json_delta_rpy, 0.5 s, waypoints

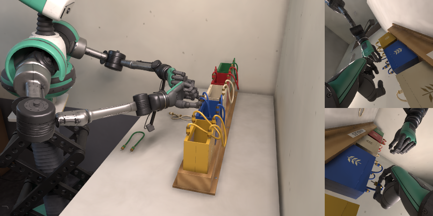R 609 -310 211, 95 -30 -8, 31 94 11, 0, tips 19 36 106, 20 56 107, 7 45 63, -10 43 56, -22 42 51. L 609 -155 211, 86 -51 -3, 51 86 -6, 10, tips 18 -29 107, 18 -65 107, 7 -43 74, -10 -40 66, -22 -39 59. Base. Camera 344 -1263 641, 11 90 -42, 99 -13 -1

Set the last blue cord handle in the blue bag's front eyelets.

{"right": {"position": {"x": -2.6, "y": -1.3, "z": -5.3}, "rotation": {"roll": -4.0, "pitch": 1.0, "yaw": 0.0}, "thumb": {"thumb_x": 1.6, "thumb_y": 12.2, "thumb_z": -6.1}, "index": {"index_x": 1.8, "index_y": -13.8, "index_z": -9.7}, "middle": {"middle_x": 0.0, "middle_y": 0.0, "middle_z": 0.4}, "ring": {"ring_x": -0.1, "ring_y": -0.7, "ring_z": 0.3}, "little": {"little_x": 0.5, "little_y": -0.4, "little_z": 0.3}}, "left": {"thumb": {"thumb_x": -0.1, "thumb_y": -0.1, "thumb_z": 0.0}, "index": {"index_x": 0.0, "index_y": -0.1, "index_z": 0.0}, "middle": {"middle_x": 0.0, "middle_y": -0.1, "middle_z": -0.4}, "ring": {"ring_x": -0.1, "ring_y": 0.2, "ring_z": -0.2}, "little": {"little_x": 0.9, "little_y": 0.0, "little_z": -0.6}}, "base": {"forward": 0.0, "left": 0.2, "turn_left": 0.0}}
